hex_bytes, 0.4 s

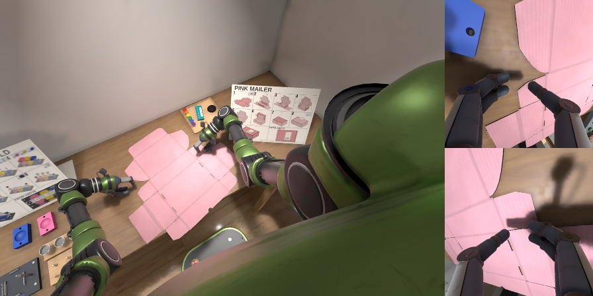R -102 876 488, -32 93 -19, 80 37 48, 30, tips 0 -24 145, 12 24 147, -12 23 147. L -437 876 286, 32 93 20, 79 -38 48, 30, tips 0 24 145, 12 -23 147, -12 -23 146. Base. Camera 914, 0 87 49, 100 0 0

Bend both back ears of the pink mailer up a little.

44F9656E97FC8488BFC1C8008008008008008008008008007FB8017FD800800800C22800800800800800800800800800800800800
